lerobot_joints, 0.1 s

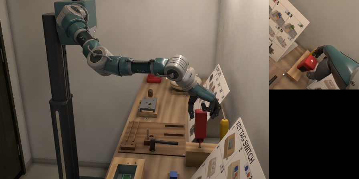R joints 52 44 -18 43 63 -65 -35, 667 -488 209, 1 3 -100, 98 19 2, 60, tips 15 9 124, 24 84 126, 6 84 125, -10 41 65, -22 39 59. Torso joints 890. Base. Camera 578 -1538 693, -15 93 -35, 99 15 -2
{"j1.pos": 52.1, "j2.pos": 44.1, "j3.pos": -18.0, "j4.pos": 43.4, "j5.pos": 63.1, "j6.pos": -64.6, "j7.pos": -35.5, "grip.pos": 63, "thumb_x.pos": 15.2, "thumb_y.pos": 8.9, "thumb_z.pos": 124.3, "index_x.pos": 23.8, "index_y.pos": 84.3, "index_z.pos": 125.5, "middle_x.pos": 5.8, "middle_y.pos": 83.6, "middle_z.pos": 125.3, "ring_x.pos": -10.2, "ring_y.pos": 41.0, "ring_z.pos": 65.3, "little_x.pos": -21.9, "little_y.pos": 39.5, "little_z.pos": 59.1, "t1.pos": 890.5, "forward.pos": 0.0, "left.pos": 0.0, "turn_left.pos": 0.0}

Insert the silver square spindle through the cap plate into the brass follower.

{"j1.pos": 53.8, "j2.pos": 45.6, "j3.pos": -18.1, "j4.pos": 46.3, "j5.pos": 62.5, "j6.pos": -68.1, "j7.pos": -32.8, "grip.pos": 63, "thumb_x.pos": 15.7, "thumb_y.pos": 9.2, "thumb_z.pos": 124.3, "index_x.pos": 23.8, "index_y.pos": 84.2, "index_z.pos": 125.5, "middle_x.pos": 5.7, "middle_y.pos": 83.8, "middle_z.pos": 125.3, "ring_x.pos": -10.2, "ring_y.pos": 40.0, "ring_z.pos": 66.1, "little_x.pos": -21.7, "little_y.pos": 39.5, "little_z.pos": 59.2, "t1.pos": 890.5, "forward.pos": 0.0, "left.pos": 0.0, "turn_left.pos": 0.0}
